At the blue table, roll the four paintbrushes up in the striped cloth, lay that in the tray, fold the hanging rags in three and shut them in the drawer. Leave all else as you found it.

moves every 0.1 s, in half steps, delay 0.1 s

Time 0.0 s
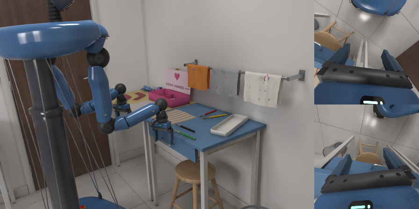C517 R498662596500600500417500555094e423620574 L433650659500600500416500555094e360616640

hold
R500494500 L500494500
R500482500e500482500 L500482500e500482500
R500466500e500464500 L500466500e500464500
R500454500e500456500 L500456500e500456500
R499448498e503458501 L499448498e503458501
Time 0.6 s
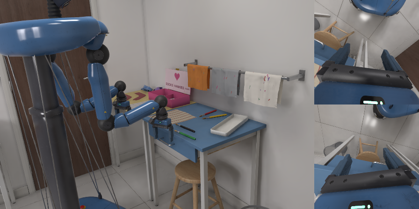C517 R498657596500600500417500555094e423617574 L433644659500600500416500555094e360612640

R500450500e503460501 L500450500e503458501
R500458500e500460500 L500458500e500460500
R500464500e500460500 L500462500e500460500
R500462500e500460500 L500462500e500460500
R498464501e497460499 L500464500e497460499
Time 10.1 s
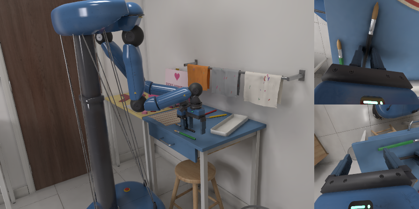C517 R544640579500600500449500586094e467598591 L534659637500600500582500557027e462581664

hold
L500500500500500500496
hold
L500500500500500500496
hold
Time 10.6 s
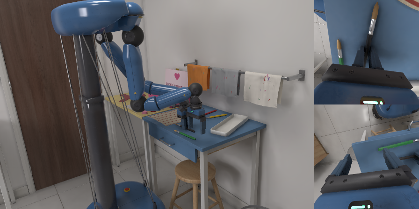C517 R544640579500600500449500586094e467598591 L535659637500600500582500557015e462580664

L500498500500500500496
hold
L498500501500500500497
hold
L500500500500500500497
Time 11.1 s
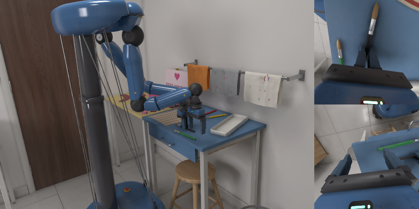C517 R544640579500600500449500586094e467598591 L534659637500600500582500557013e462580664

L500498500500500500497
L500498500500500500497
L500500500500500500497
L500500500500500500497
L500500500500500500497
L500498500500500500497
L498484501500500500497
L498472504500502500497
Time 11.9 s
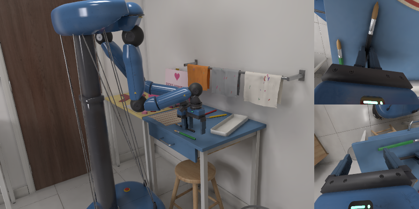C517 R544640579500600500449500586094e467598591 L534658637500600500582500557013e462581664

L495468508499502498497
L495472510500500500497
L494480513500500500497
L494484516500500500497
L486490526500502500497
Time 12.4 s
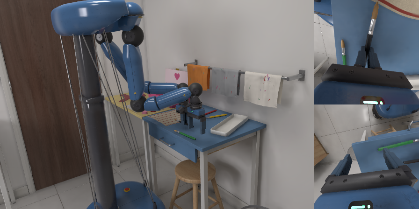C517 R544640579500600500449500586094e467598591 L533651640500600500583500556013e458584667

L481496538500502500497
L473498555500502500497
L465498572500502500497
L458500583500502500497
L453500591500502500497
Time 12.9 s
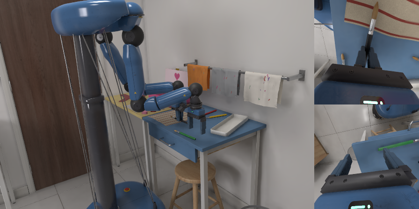C517 R544640579500600500449500586094e467598591 L526650654501600499584500554013e449589673

L453498594501502502497
L455498593503502501497
L457500586502502499497
L461500577500502500497
L470500561501502502506
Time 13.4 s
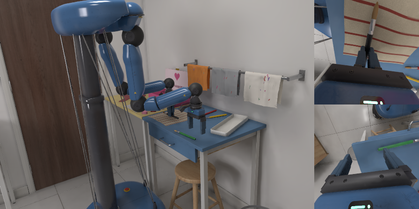C517 R544640579500600500449500586094e467598591 L513650679501600499585500553013e434595682

L478502544
L486502530
L490506518
L494510513
L494516513
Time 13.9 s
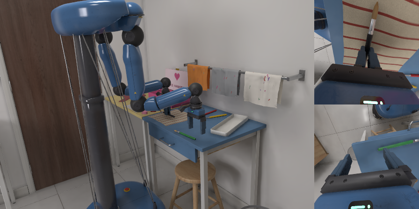C517 R544640579500600500449500586094e467598591 L508651689500600500585500552013e428597684

L496520512
L496524509
L496526505
L497524502
L498514501
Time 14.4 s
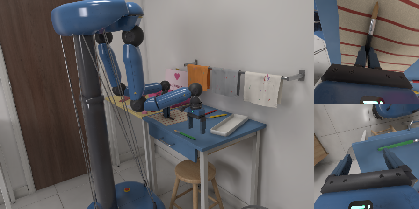C517 R544640579500600500449500586094e467598591 L506658691500600500585500552013e427597684

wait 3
L500498500500500500509
hold
L500500500500500500511
hold
hold
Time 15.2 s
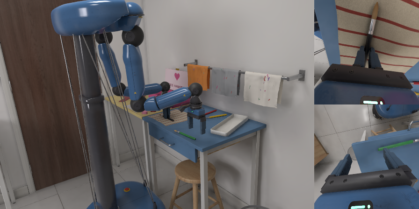C517 R544640579500600500449500586094e467598591 L506659691500600500585500552024e427597684

hold
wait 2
R503496519502498499495 L500486500
R506494536502498496491 L500474500
R509494544502496496500 L498472501
R509496548502496496486 L497472502
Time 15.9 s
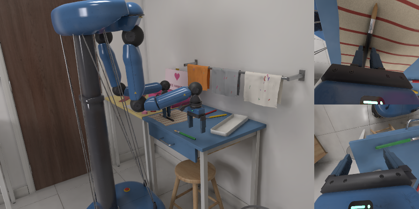C517 R545639584501600501448500585094e467598591 L507655691500600500585500552024e427597684

R510496550502496496500 L497474502
R512498552504496495496 L497476502
R513498558506498494500 L493476504
R514500567506498494496 L491478508501500497503
R514500574505498492500 L485480514
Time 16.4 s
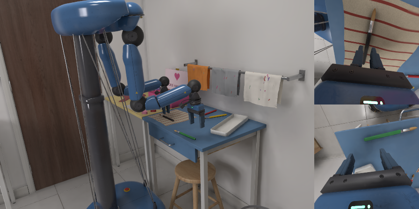C517 R548638599506600504445500583072e467598591 L505648692501600500585499552024e425597684

R514500581505498492496 L480480517502500499504
R513502589506498494500 L473480522503500498500
R516502592506498494496 L468480528
R516504596506496494500 L462482534501500497500
R518504600506496494496 L459482536
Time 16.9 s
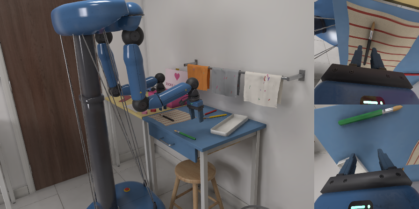C517 R552639623512599508443500582064e472598593 L498642698503600502585497552028e417598684

R519504601506498494500 L454482539502500499500
R520504603506498494496 L450484544503500498504
R519504601506498494500 L446484549
R521504600506498494496 L441484552501500497505
R523506597505498492500 L435486555
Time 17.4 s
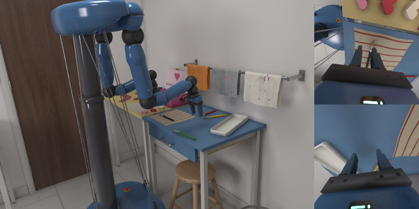C517 R556640649517598512441500581056e480597599 L485638709505600503585494552028e409598682

R524506594505496492496 L433488559503500498500
R525506588506496494500 L431490560
R527506580506498494496 L434490556502500499500
R527508573506498494500 L459494536
R527508566506498494496
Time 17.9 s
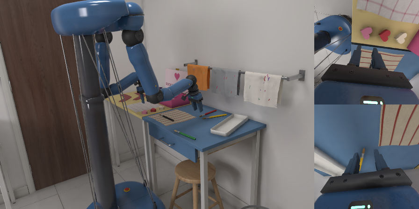C517 R563643677523596517439500579044e492592614 L465634725508600503585491552033e401597674

R530508555506498494500
R532508546505498492500
R532512536
R531516530502498499497 L498498501
R529520527
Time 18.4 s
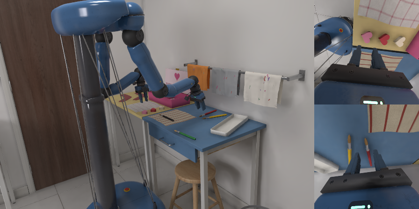C517 R571645690527594521438500578040e498587621 L465635726508600504585491552033e401597674

R528526525500500500500 L500500500
R527530521
R525526517
R514516510
hold
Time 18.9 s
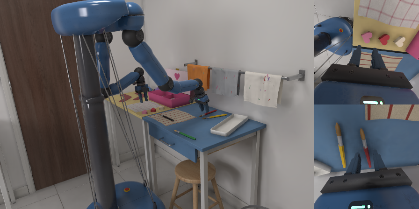C517 R578653697527594521438500578037e507580630 L465635726508600504585492552033e401597674

hold
hold
hold
hold
R508508505
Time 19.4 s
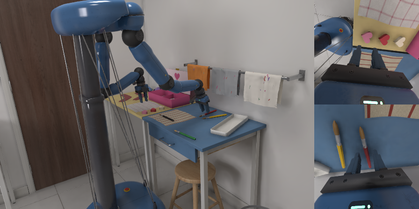C517 R579653697527594521438500578037e508579630 L465634726508600504585492552033e401597674

R514518510
R514518510
R513514509
R509508506
R504504502
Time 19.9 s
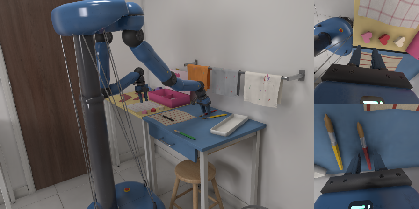C517 R581657699527594521438500578037e512573635 L465635726508600504585492552033e401597674

hold
hold
R500500500500500500496
R500500500
hold
hold
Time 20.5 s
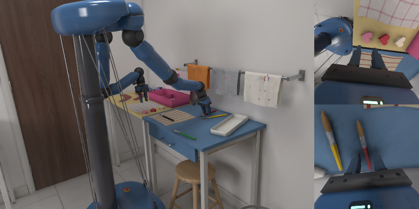C517 R582658700527594521438500578037e514572636 L465635726508600504585492552033e401597674

R500500500500500500496
hold
R500498500500500500496
hold
R500500500500500500496
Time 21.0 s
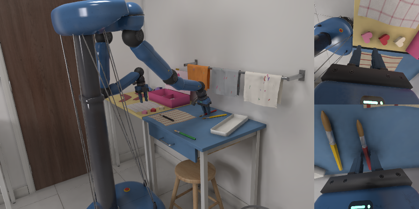C517 R582658700527594521438500578025e514572636 L465635726508600504585492552033e401597674

hold
R500498500500500500496
hold
R500500500500500500496
hold
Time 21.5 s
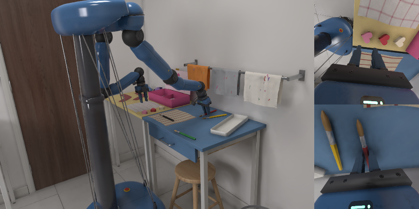C517 R582658700527594521438500578014e514572636 L465635726508600504585492552033e401597674

R500500500500500500496
hold
hold
hold
R495492496
R489482490
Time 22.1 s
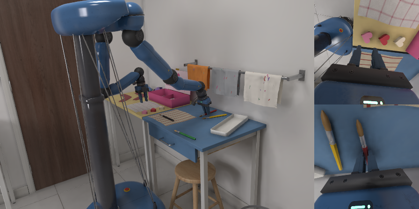C517 R582657699527594521438500578013e513573635 L465635726508600504585492552033e401597674

R486478490
R484480489
R482482490
R481484488500504500500
R476486489500514500500
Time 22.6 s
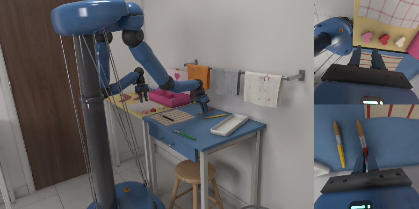C517 R577652696527594521439500579013e506581629 L465635726508600504585492552033e401597674

R471488488500526500500
R466488488500530500500
R461488491499532503500
R455488493499532503500
R452490492498532501500
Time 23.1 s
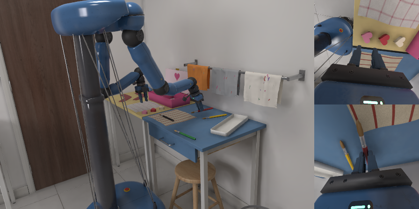C517 R569649694530594514460499592013e499585626 L465634726508600504585492552033e401597674

R451492493498530501500
R449492494499530503500
R450492496499532503500
R450494496499532503500
R451494498500532500500
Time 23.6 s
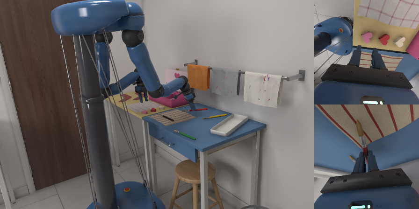C517 R553646691532595502493500600013e490589624 L465635726508600504585492552033e401597674

R453498497498530501500
R454500498499530503500
R456500502502532503500
R458500501502532503500
R458500501502530503500
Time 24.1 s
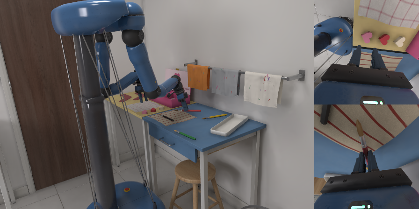C517 R541646691529595494523499597013e486590624 L465635726508600504585492552033e401597674

R457500503502530503500
R457502503502530503500
R458502505502530503500
R458504505502530503500
R457504506502530503500
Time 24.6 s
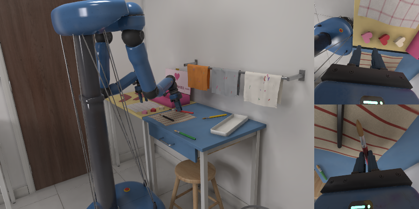C517 R530646692525596488548498588013e483590625 L465635726508600504585492552033e401597674

R458504508502530503500
R457504511502530503500
R457506511500530504500
R456508509500532504500
R459508510502532503500
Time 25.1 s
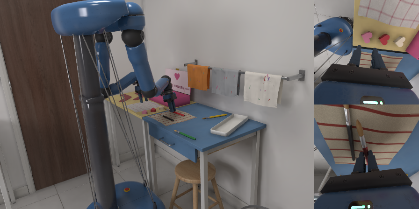C517 R517648694516597483574500567013e481589629 L465635726508600504585492552033e401597674

R458508512502530503500
R461508513502528503500
R477506508502516503500
hold
hold
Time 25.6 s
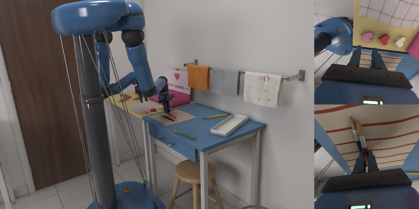C517 R509650697511598482585500552013e480588631 L465635726508600504585492552033e401597674

hold
hold
R496508500
R494516502
R496518500502502499500
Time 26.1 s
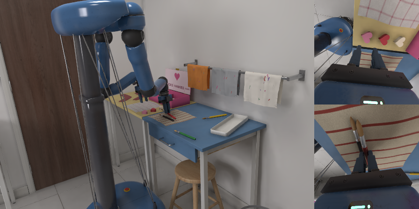C517 R508652697510598482585501552013e480588631 L465635726508600504585492552033e401597674

R496514500
R497510499
R498506501
hold
R500500500500500500510
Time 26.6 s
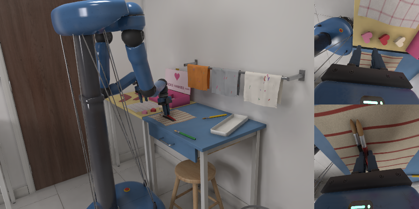C517 R508655697511598482586500551013e479588631 L465635726508600504585492552033e401597674

R500500500500500500507
hold
hold
hold
hold
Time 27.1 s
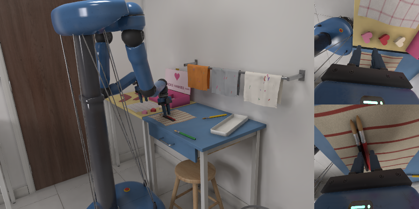C517 R508655697511598482586500551020e479588631 L465635726508600504585492552033e401597674

hold
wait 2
R501488497
R502476496500498500503
R503476498
R506480498499498498504
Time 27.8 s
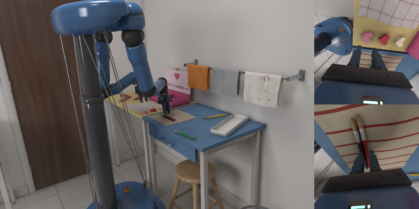C517 R508651696511598483585500552020e479588630 L465635726508600504585492552033e401597674

R514484496499488498500
R522488493498476497506
R530490488498472497500
R538490485496472498500
R548490482496470498500
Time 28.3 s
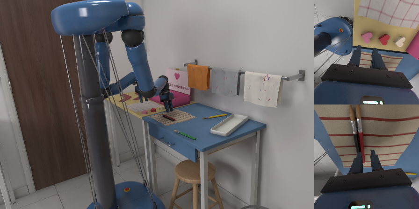C517 R515647694517597483573499568026e480589628 L465635726508600504585492552033e401597674

R555490479498470497504
R562492478498472497500
R566492477498472497500
R568494476498472497500
R569496475497472495504
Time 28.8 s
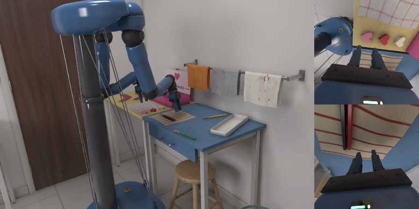C517 R531645689523596487553499585030e483590625 L465635726508600504585492552033e401597674

R569496475497470495500
R569496478498470497500
R566496482498472497500
R563498484498472497500
R561502485500472496500
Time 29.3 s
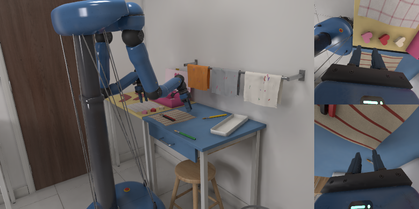C517 R550645683529595492528500596034e488590622 L465635726508600504585491552033e401597674

R562504486501474497503
R565506487501474497500
R568510488501474497500
R567514490501474497500
R566514492501474497500
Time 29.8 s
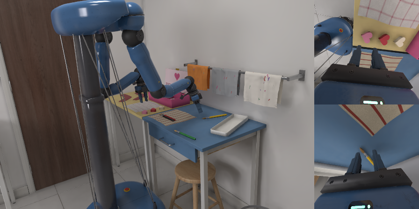C517 R570647680532595501500499600037e496588621 L465634726508600504585491552033e401597674

R561514492501476497500
R553518495499476498500
R543516497501474497500
R535514499501476497500
R526516500499486498500
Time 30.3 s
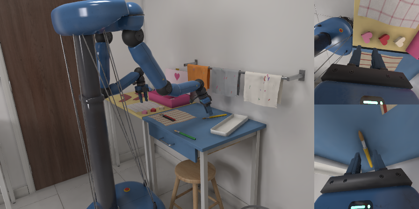C517 R584652678533594508476500597037e505584622 L465635726508600504585492552033e401597674

R519514504
R513514506
R512514504
R508516502
R506514501
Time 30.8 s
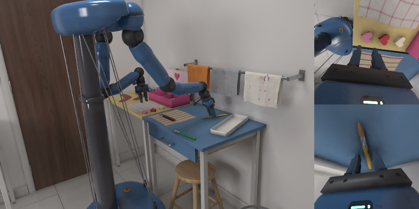C517 R588656680533594509474500597037e509581625 L465635726508600504585492552033e401597674

R503510501
hold
R500498500
hold
R499498498500498500496
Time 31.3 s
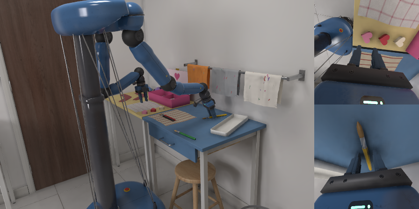C517 R589658680533594509474500597037e510580626 L465635726508600504585492552033e401597674

hold
R500500500
hold
R500500500500500500496
hold
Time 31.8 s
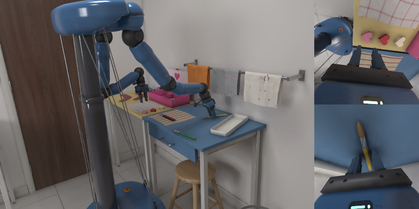C517 R589658680533594509473500596029e510580626 L465635726508600504585492552033e401597674

R500498500502500499496
hold
R500500500500500500496
hold
R500500500500500500496
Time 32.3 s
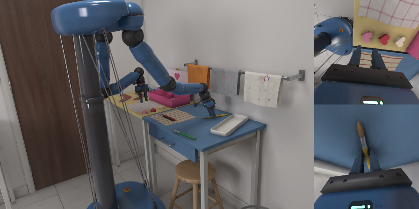C517 R589658680533594510473500596021e510580626 L465635726508600504585492552033e401597674

hold
R500498500500500500496
R496492498
R491482496500502500496
R486480497
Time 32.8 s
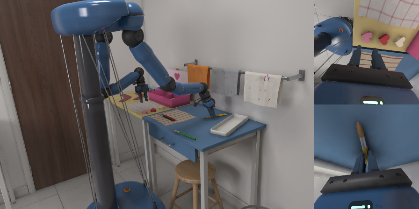C517 R588656679533594509474500596013e508581624 L465635726508600504585492552033e401597674

R485478498
R479482497498500501500
R477484498
R473484498500512500500
R468484501501524502500
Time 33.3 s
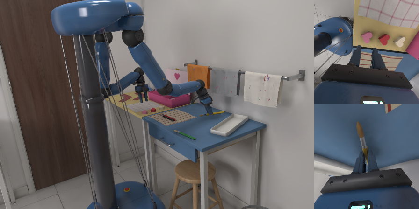C517 R582651679533594508478500597013e503585622 L465635726508600504585492552033e401597674

R458486505499530503500
R452486509499530503500
R446488513499530503500
R441490516500530504500
R438490518500530504500
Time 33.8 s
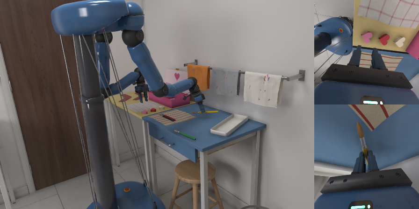C517 R568647681532595498506500600013e496588623 L465635726508600504585492552033e401597674

R435490517499530503500
R437494516499530503500
R440496517500530504500
R439498520500530504500
R436500519502530503500
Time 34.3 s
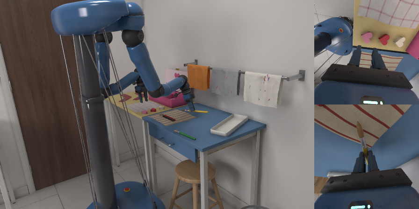C517 R550646686527596490535500594013e490588625 L465635726508600504585492552033e401597674

R433502521502530503500
R428504522502530503500
R428504524502530503500
R426506525503530505500
R428506524503530505500
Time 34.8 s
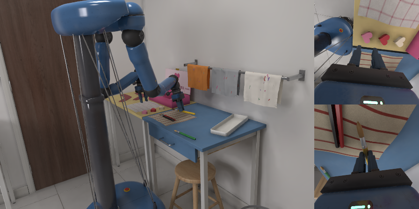C517 R533647691521597485558500581013e486588628 L465635726508600504585492552033e401597674

R432508524502528503500
R442508520502528503500
R448508519502530503500
R459508514504530502500
R471508511504530502500
